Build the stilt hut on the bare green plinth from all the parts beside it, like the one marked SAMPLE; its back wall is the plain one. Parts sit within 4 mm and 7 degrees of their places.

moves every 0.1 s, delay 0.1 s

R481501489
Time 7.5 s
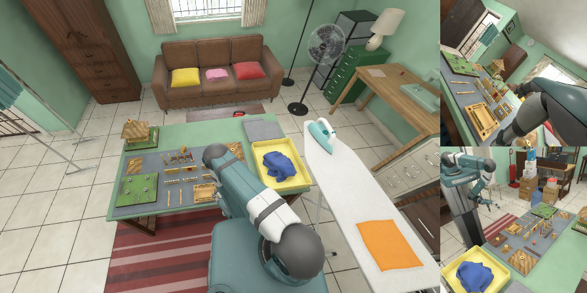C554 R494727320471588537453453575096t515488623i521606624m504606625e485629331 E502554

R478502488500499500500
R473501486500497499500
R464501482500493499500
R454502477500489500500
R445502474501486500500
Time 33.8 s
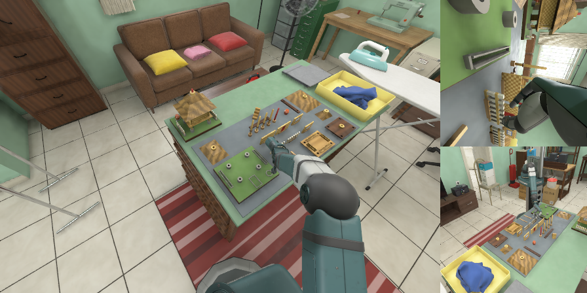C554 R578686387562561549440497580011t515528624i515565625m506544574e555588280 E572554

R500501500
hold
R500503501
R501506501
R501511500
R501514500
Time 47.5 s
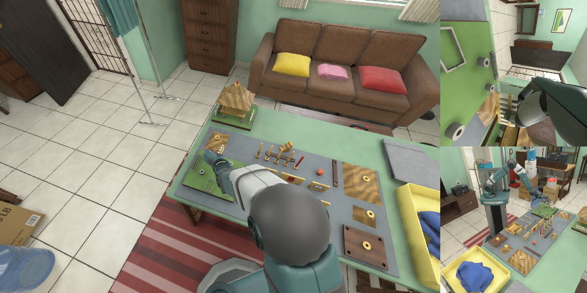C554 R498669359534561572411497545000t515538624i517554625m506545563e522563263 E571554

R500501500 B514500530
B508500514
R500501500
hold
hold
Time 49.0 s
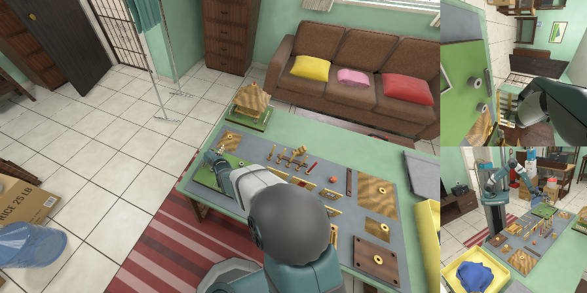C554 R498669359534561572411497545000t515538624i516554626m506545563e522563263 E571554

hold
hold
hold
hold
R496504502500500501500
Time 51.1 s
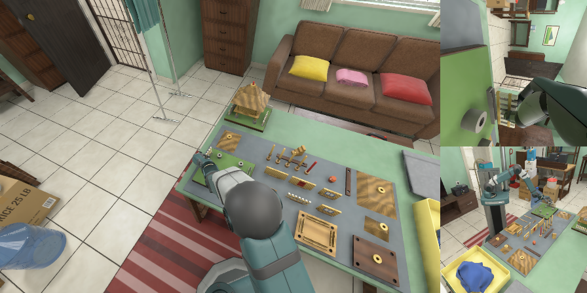C554 R482683366526561575409489541000t515538624i516554626m506545563e514579271 E572554

B519500499
hold
hold
hold
hold
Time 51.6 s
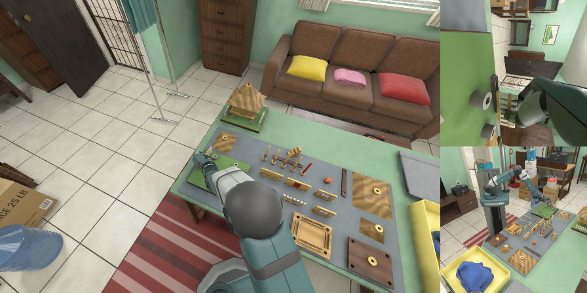C554 R482683366526561575409489541000t515538624i516554626m506545563e514579271 E571554

hold
hold
hold
hold
R501501500
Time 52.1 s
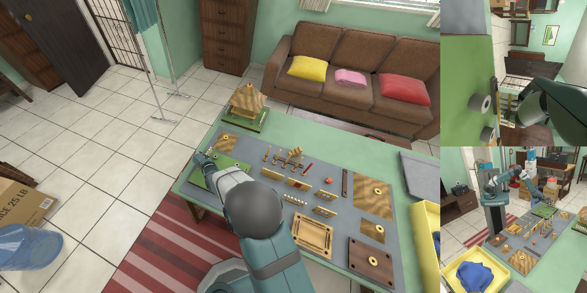C554 R482683366526561575409489541000t515538624i516554626m506545563e514579271 E572554

hold
hold
R495501498500499500500
R490501496500498500500
R488500495500498500500
R489500495500498500500
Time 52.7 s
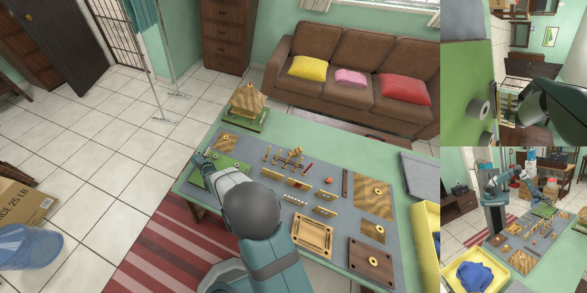C554 R480683365525561575409489539000t515538624i516554626m506545563e513579271 E572554

R493501497
R496501498
hold
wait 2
R500502500
R500503500
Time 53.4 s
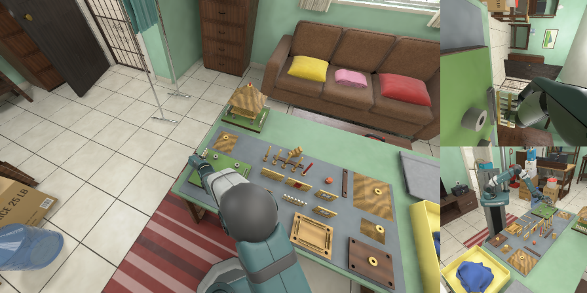C554 R477683364524561576408489538000t515538624i516554626m506545563e512579270 E572554

R500504499499500500500
R500505499
R500505500
R500506500
R500506500
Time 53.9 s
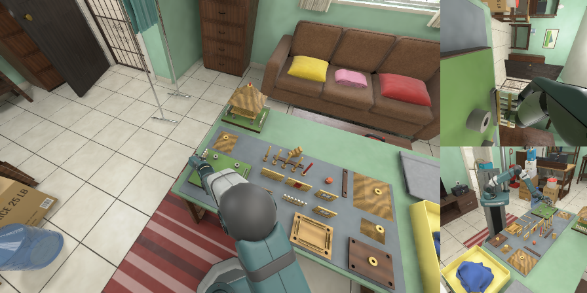C554 R477685364524561575408489538000t515538624i516554626m506545563e512580271 E572554

R500506500
R500505500t501509497i502490496
R500505500
hold
R500502499
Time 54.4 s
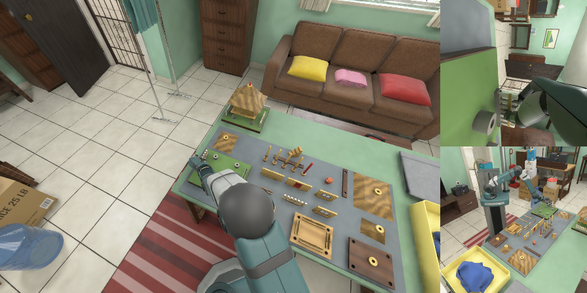C554 R477687364524561575408489538000t515538624i517554626m506545563e511582272 E572554

hold
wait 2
Rt501505498i501495498
Rt501500500i500499500
Rt500498500i500502500
Rt500496500i499504500
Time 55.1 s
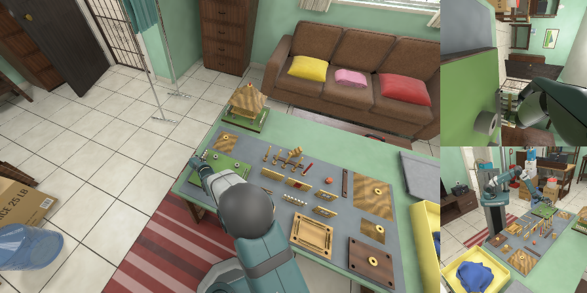C554 R477687364524561575408489538000t515537624i517555626m506545563e511582272 E572554

Rt500491500i499510499m500500502
Rm500500504
Rt500496500m500500505
Ri499502500m500497505
R500498500m500498505
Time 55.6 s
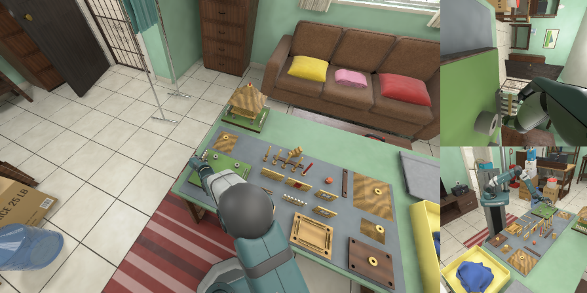C554 R477687364524561575408489538011t515529624i516565625m506544568e511582272 E572554

R500492500m500500505
R503482499
R509472498500501500500m500500502
R520471496500503500500m500500502
R534479493500505500500
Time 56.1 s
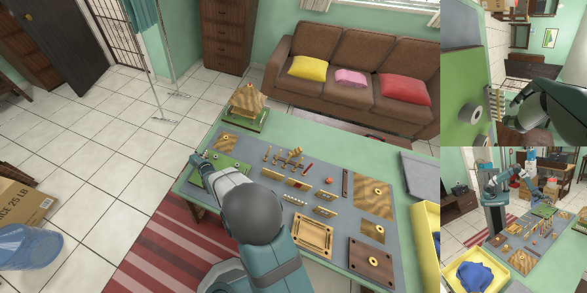C554 R479678363525561575409489539010t515529624i515565625m506543573e513576269 E572554

R546489491500507500500
R553496489500508500500
R557500489500509500500
R558501489500509500500
R558501489500510500500
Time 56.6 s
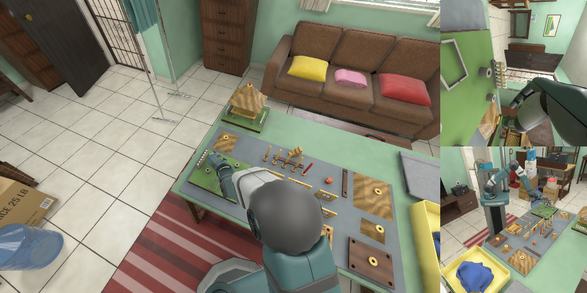C554 R504674358534561571414489550010t515529624i515565625m506543574e523567266 E572554

R559501488500510499500
R559501488500510499500
R559501489500511500500
R556501490500511500500
R552501490500510500500
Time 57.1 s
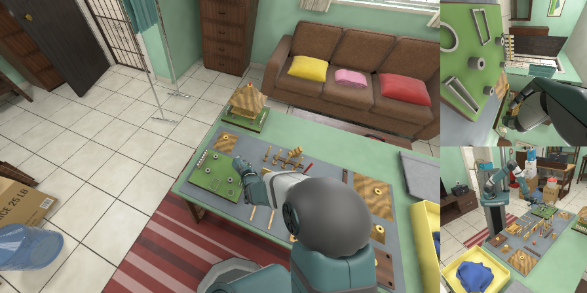C554 R533674351546562564425489565010t515529624i515565625m506543574e535563265 E572554

R542501491500508499500
R530501494500505499500
R517501497500503499500
R508501499
hold
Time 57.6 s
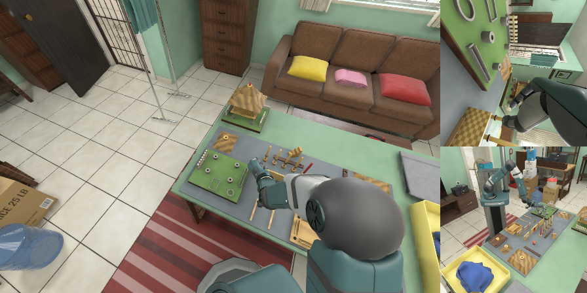C554 R548674348552561559431489572010t515529624i515565625m506543574e542561264 E572554

hold
hold
B500500497
B500500489
B500500476
R501501500 B500500463
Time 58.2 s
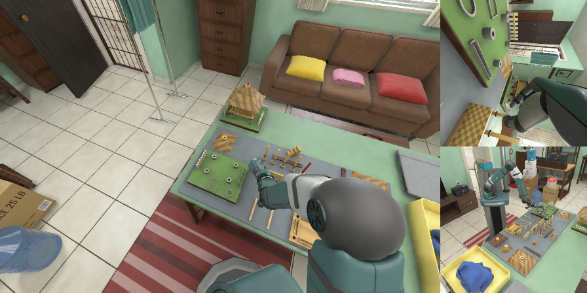C554 R549674348553561559431489572010t515529624i515565625m506543574e542561265 E572554

R502501500 B500500451
B500500441
B500500432
R501501499500500501500 B500500426
B500500421
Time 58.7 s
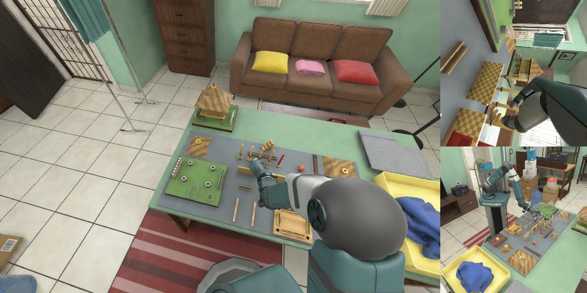C554 R549674348553561559432489572010t515529624i515565625m506543574e541561265 E572554

B500500418
R500501500500500500500 B500500418
B500500419
B500500424
B500500430
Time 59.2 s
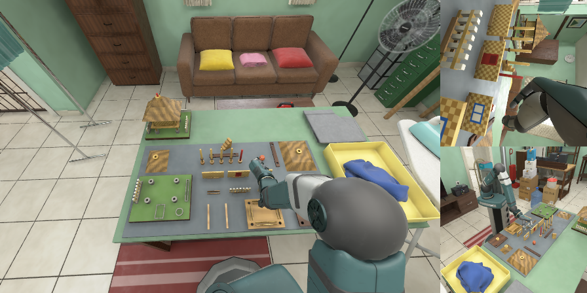C554 R549674348553561559432489572010t515529624i515565625m506543574e541561265 E572554

B500500439
B500500448
B500500459
R499501500 B500500471
B500500484
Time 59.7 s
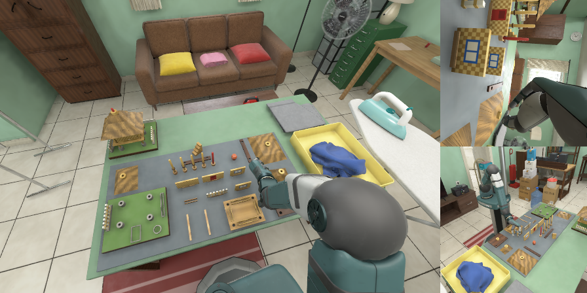C554 R549674348553561559432489572010t515529624i515565625m506543574e542561265 E571554

R499501500 B498500495
R499501500 B493500500
B486500501
B477500500
B469500499
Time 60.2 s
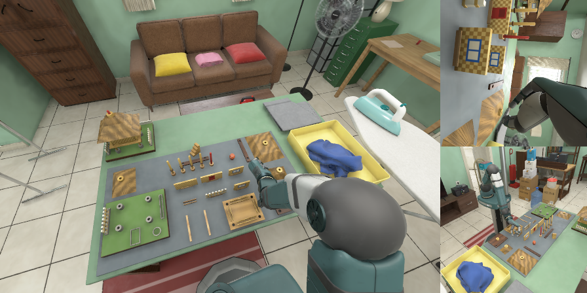C554 R549674348552561559432489572010t515529624i515565625m506543574e544561265 E571554

B461500499
B455500498
B448500498
B442500497
B437500497
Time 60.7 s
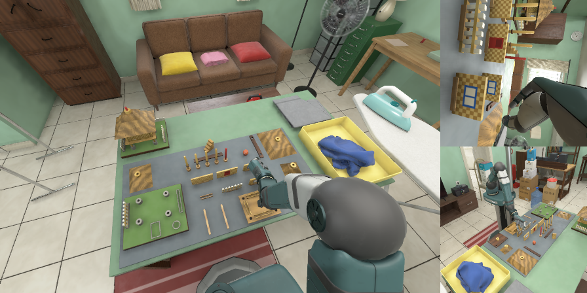C554 R549674348552561559432489572010t515529624i515565625m506543574e545561265 E571554

B433500497
B430500497
B428500497
B425500497
B424500497
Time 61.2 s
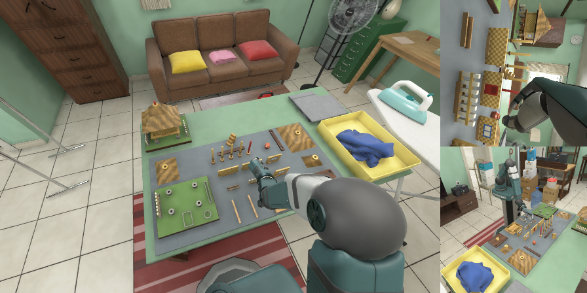C554 R549674348552561559432489572010t515529624i515565625m506543574e546561266 E572554

B424500497
B426500497
B427500497
B429500497
B433500497
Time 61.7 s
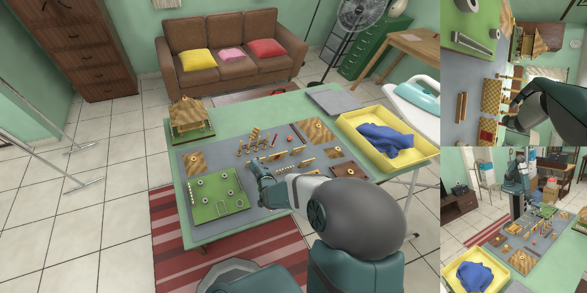C554 R549674348552561559432489572010t515529624i515565625m506543574e546561266 E572554

B438500497
B443500497
B449500498
B455500498
B462500498
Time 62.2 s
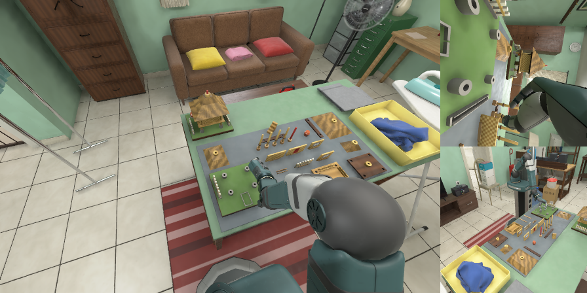C554 R549674348553561559432489572010t515529624i515565625m506543574e545561265 E572554

B469500499
B477500499
B486500500
B494500500
hold
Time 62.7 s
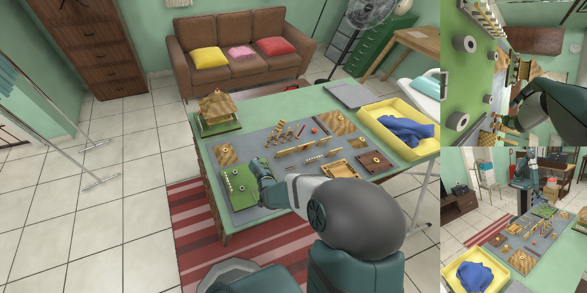C554 R549674348553561559432489572010t515529624i515565625m506543574e544561265 E572554

hold
hold
R506501501500501500500t500499500i500501500 B500500500
R514502504500503500500
R526503507499505500500
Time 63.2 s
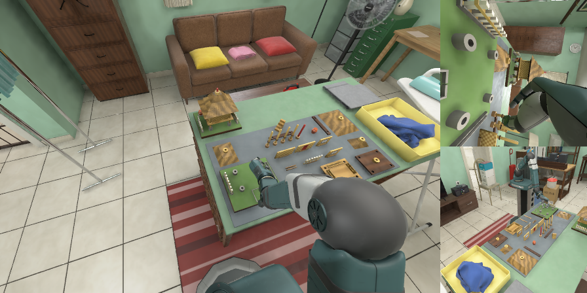C554 R551674348553561558433489573011t515529624i515565625m506543574e543561265 E572554

R536504511499507500500
R547504514499508499500
R553504515498509499500
R556504515498509500500
R556504515498509500500
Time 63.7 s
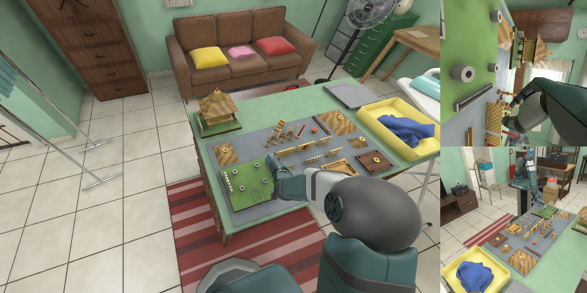C554 R572675354561562549443492581011t515528624i515566625m506543574e551564267 E572554

R556505515498509500500
R557504515498509500500
R557504515498508500500
R556504515499508499500
R554504514499507499500
